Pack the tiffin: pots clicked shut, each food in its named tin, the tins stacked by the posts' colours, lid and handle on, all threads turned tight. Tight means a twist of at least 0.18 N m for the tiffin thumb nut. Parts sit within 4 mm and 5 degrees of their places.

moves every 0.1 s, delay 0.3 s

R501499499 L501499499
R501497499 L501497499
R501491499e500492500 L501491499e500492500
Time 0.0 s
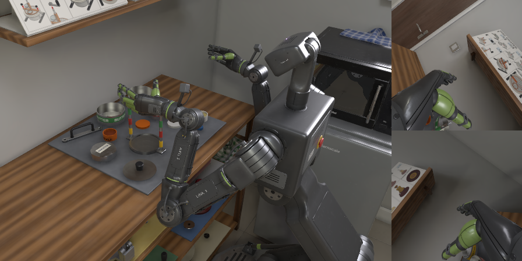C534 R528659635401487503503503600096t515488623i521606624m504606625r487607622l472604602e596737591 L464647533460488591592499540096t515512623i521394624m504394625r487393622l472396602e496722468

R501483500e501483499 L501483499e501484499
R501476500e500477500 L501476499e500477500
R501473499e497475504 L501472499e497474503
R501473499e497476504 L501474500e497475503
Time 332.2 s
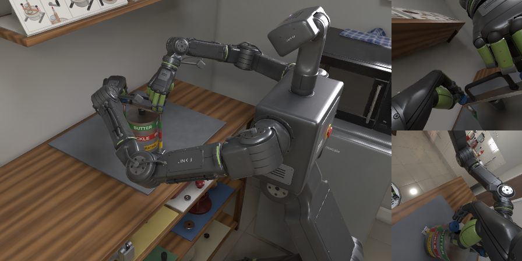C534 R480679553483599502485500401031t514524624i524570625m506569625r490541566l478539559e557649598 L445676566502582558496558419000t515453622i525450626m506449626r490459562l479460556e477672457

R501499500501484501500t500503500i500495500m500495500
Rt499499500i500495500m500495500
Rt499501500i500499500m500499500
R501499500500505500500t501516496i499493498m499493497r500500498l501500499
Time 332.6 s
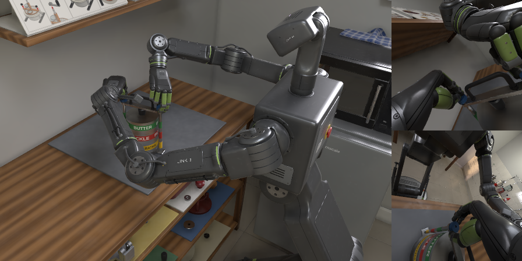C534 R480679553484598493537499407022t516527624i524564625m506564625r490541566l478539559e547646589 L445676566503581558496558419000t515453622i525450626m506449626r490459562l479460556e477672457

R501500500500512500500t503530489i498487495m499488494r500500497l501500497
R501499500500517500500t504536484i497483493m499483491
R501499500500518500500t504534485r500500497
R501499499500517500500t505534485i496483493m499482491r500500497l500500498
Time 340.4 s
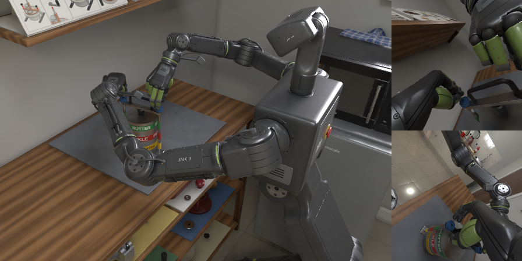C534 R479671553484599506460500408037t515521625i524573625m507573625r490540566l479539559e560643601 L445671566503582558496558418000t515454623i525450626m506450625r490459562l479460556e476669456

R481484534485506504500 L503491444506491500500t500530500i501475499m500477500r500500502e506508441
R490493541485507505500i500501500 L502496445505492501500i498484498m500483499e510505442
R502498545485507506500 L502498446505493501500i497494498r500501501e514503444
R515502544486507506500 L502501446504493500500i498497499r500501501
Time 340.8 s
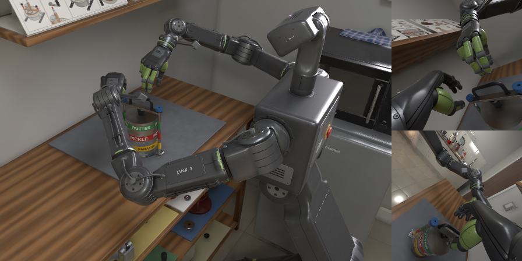C534 R471660563479597489454480414058t515510625i524584625m507584625r490540566l479539559e559643600 L446665545495577563506563423044t515481625i526422627m506423626r490459564l479461559e476672433

R524504540486507506500 L501503447504493500500
R530507536486506507500e539524516 L500505452504494501500
R532508532486506507500e542522514 L499507461503495501500
R534509529486507507500 L499505478
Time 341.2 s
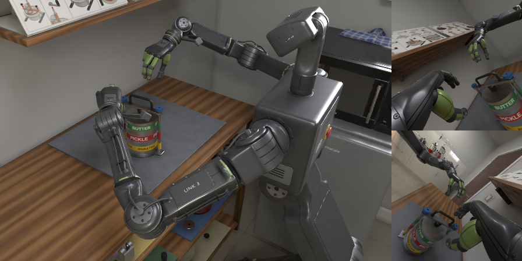C534 R475661581469590471448458426059t515510625i524584625m507584625r490540566l479539559e570652606 L445665522487573567514569429060t515491624i524416625m507416626r490460566l479461559e484673408

R536510526486506507500 L499502493
R534511522487506507500
R529510517489505506500
R518506509494502504500
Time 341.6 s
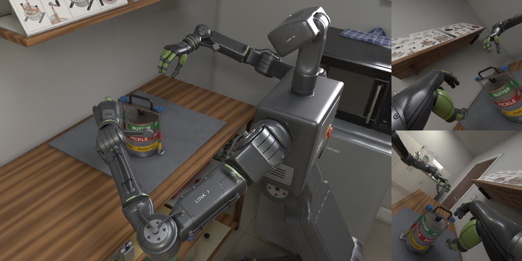C534 R489664593455578457447438442059t515510625i524584625m507584625r490540566l479539559e590662611 L444667511483571569516571431060t515491624i524416625m507415626r490460566l479461559e490671398

hold
R501499498500500500500 L501499498
R500499498
hold
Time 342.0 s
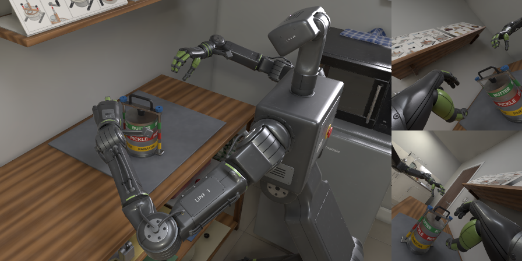C534 R497667598448570451449429451059t515510625i524584625m507584625r490540566l479539559e600667611 L444667512483571569516571431060t515491624i524416625m507415626r490460566l479461559e490672398

hold
hold
L500499499
L500499498
hold
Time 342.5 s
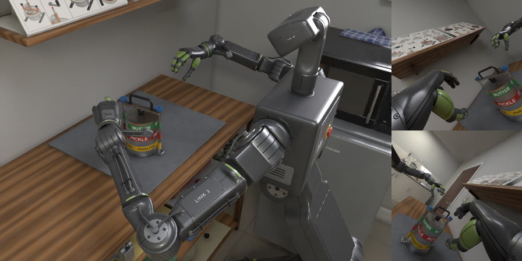C534 R497667597449571451449429451059t515510625i524584625m507584625r490540566l479539559e600667611 L444667511483571569516571431060t515491624i524416625m507415626r490460566l479461559e490671398

hold
hold
hold
hold
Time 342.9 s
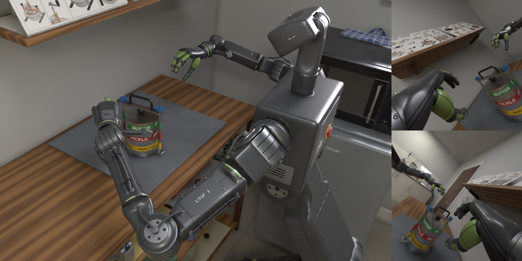C534 R497667597449571451449429451059t515510625i524584625m507584625r490540566l479539559e600667611 L444667511483571569516571431060t515491624i524416625m507415626r490460566l479461559e490671398

hold
hold
hold
hold
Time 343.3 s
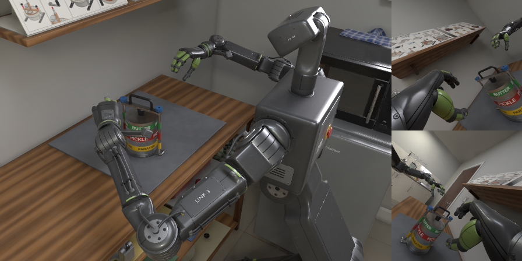C534 R497667597449571451449429451059t515510625i524584625m507584625r490540566l479539559e600667611 L444667511483571569516571431060t515491624i524416625m507415626r490460566l479461559e490671398

hold
hold
hold
hold
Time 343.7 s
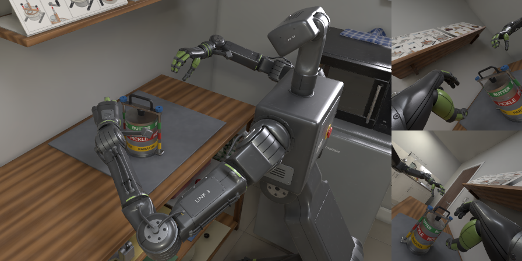C534 R497667597449571451449429451059t515510625i524584625m507584625r490540566l479539559e600667611 L444667511483571569516571431060t515491624i524416625m507415626r490460566l479461559e490671398

done
